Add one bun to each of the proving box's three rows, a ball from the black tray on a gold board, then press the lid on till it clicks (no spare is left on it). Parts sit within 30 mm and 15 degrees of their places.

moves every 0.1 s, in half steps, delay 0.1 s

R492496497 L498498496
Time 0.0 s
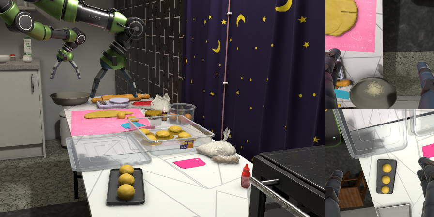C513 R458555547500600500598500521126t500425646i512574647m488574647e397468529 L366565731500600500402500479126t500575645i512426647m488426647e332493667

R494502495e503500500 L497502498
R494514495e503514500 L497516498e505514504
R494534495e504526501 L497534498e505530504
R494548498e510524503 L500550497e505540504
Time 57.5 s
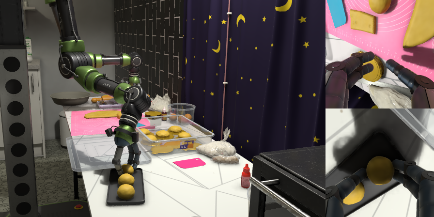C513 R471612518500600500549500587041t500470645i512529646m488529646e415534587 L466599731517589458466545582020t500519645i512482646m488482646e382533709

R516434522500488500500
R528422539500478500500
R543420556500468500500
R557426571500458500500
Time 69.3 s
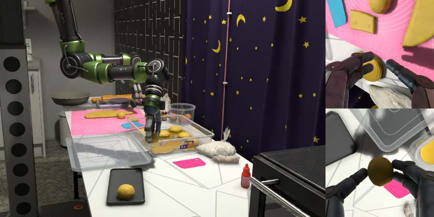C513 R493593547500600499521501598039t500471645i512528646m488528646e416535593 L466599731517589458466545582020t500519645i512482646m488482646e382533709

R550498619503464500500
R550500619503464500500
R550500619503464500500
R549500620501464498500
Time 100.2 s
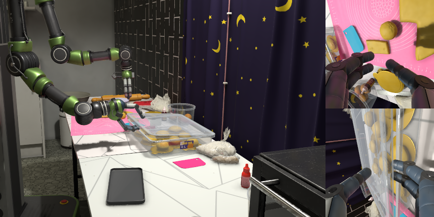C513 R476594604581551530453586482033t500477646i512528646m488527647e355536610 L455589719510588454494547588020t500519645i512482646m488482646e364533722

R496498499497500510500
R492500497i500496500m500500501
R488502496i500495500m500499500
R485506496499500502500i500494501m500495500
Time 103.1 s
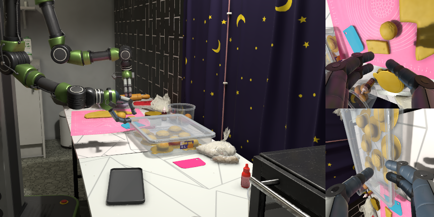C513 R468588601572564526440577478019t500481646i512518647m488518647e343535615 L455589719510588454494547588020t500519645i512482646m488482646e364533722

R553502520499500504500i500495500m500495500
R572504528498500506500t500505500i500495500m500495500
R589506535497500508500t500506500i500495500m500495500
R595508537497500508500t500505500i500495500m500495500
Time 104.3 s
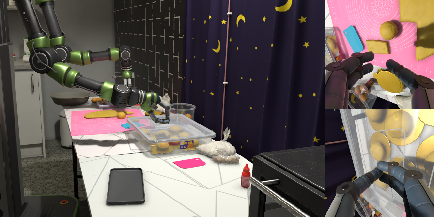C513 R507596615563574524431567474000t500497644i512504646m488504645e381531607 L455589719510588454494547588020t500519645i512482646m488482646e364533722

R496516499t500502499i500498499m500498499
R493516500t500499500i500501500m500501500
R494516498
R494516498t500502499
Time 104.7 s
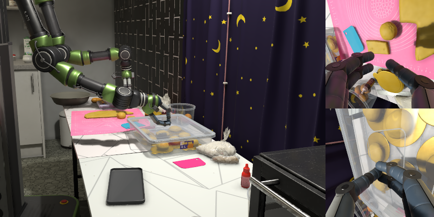C513 R507598615563574523431567474000t500495645i512502645m488502645e383530607 L454589719510588454494547588020t500519645i512482646m488482646e364533722

hold
R496512499i500503501m500503501
R496500499
R493484500
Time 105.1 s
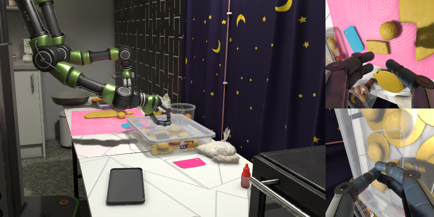C513 R507599615562575523430567474000t500494645i512501645m488501645e383530607 L455589719510588454494547588020t500519645i512482646m488482646e364533723

R484460495t500503499m500503501
R472436491t500502499i500502500
R451422482t500497500i500504500m500504500
R433422476t500489501i500510501m500510501
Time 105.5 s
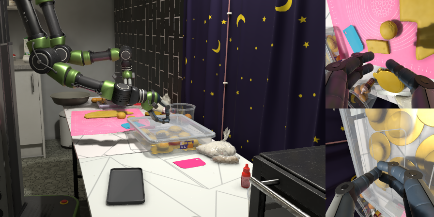C513 R505593614562575523430566474000t500496645i512504646m488504646e378532608 L455589719510588454494547588020t500519645i512482646m488482646e364533722

R427432474t500485501i500514501m500514501
R435446476
R457466484
R476480492
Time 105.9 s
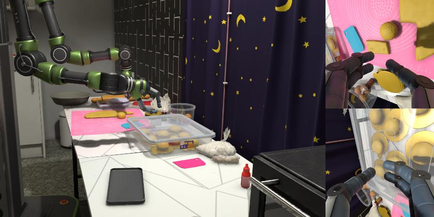C513 R493580610563575523430567474016t500483645i512516647m488516647e363535609 L455589719510588454494547588020t500519645i512482646m488482646e364533722

hold
Ri500499500
Ri500499500
Rt500501500m500499500
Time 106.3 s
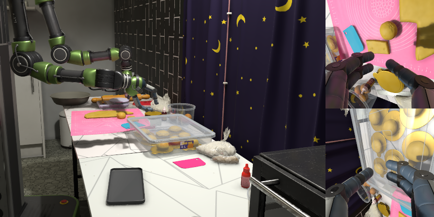C513 R490578609562574523430567474021t500480645i512519647m488519647e360535609 L455589719510588454494547588020t500519645i512482646m488482646e364533722

hold
hold
hold
hold
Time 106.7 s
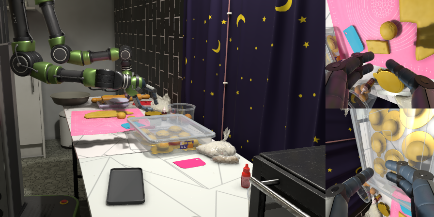C513 R490578609562574523430567474019t500481645i512518647m488518647e360535609 L455589719510588454494547588020t500519645i512482646m488482646e364533722

hold
hold
hold
hold
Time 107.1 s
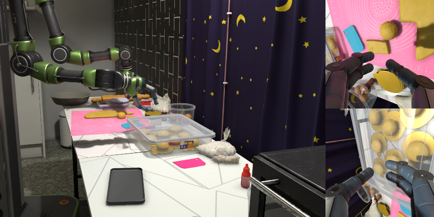C513 R490578609562574523430567474019t500481645i512518647m488518647e360535609 L455589719510588454494547588020t500519645i512482646m488482646e364533722

done
